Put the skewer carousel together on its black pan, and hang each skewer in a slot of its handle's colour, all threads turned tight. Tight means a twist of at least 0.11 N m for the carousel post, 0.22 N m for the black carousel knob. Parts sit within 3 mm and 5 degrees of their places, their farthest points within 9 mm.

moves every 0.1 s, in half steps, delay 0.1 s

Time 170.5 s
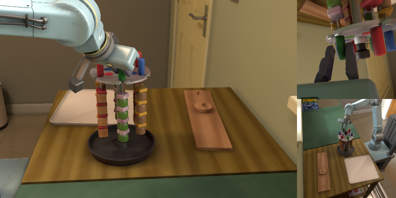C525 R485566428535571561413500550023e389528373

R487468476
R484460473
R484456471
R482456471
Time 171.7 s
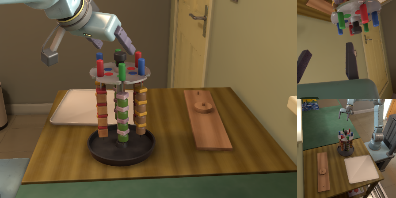C525 R477547415536571561414501550072e381529371

hold
hold
hold
hold
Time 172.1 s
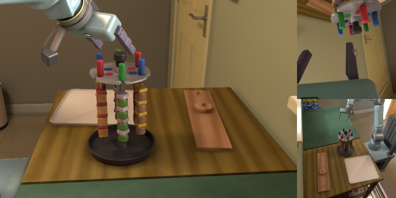C525 R477547415536571561414500550072e381529371

hold
hold
hold
hold
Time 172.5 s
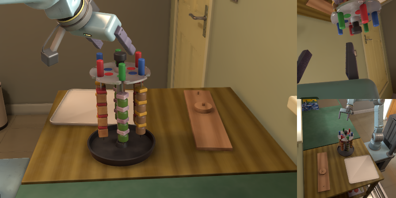C525 R477547415536571561414500550072e381529371

done
